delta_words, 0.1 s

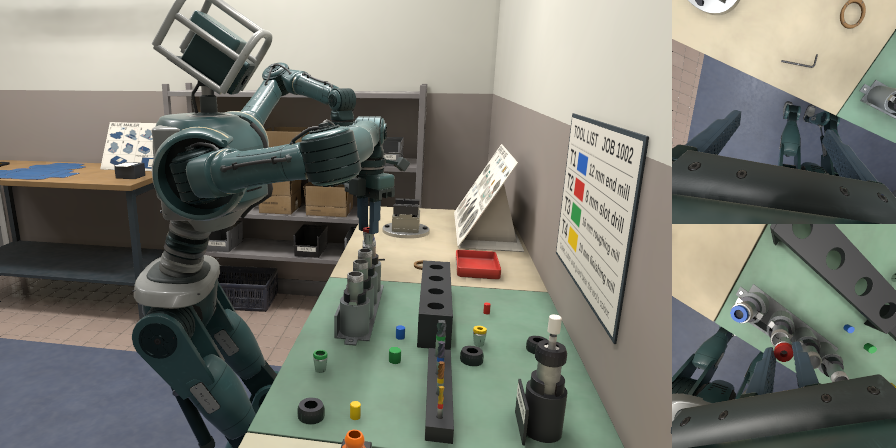R 72 328 1138, 1 100 0, 63 0 -77, 24. L 17 282 1491, 0 100 0, 3 0 -100, 110. Base. Camera 512, 0 27 96, 100 0 0

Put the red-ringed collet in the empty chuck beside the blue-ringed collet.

R left 7 down 11 away 4 tipaway 0 close 24 L right 0 B500500500
